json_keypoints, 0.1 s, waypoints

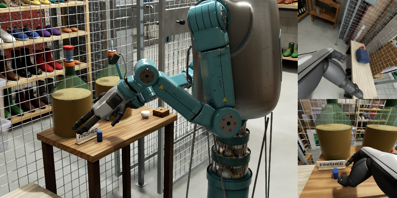R 506 -27 91, 44 45 -78, 71 -70 0, 26, tips 15 18 125, 15 75 126, 6 44 74. L 385 409 292, 78 -33 -53, -11 -91 41, 96, tips 15 12 123, 21 -106 124, 4 -106 125. Base. Camera -132 1377 705, 30 -90 -32, -95 -32 0
{"right": {"points": [453.3, -80.9, 184.5, 489.7, -11.2, 90.9, 522.6, -43.7, 90.9], "thumb": [15.3, 18.2, 124.6], "index": [15.4, 75.1, 125.6], "middle": [6.2, 43.6, 74.3]}, "left": {"points": [291.0, 448.7, 355.2, 379.1, 356.6, 315.9, 391.3, 461.7, 268.3], "thumb": [15.2, 11.9, 123.1], "index": [21.2, -105.6, 124.3], "middle": [4.1, -106.1, 125.3]}, "base": [0.0, 0.0, 0.000]}

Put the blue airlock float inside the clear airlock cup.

{"right": {"points": [484.6, -68.9, 157.0, 520.3, 1.2, 63.4, 553.9, -31.6, 63.4], "thumb": [15.1, 18.4, 124.6], "index": [15.3, 75.3, 125.6], "middle": [6.2, 43.6, 74.2]}, "left": {"points": [291.5, 448.3, 355.0, 379.5, 356.2, 315.7, 391.7, 461.3, 268.1]}, "base": [-0.1, 0.0, 0.000]}
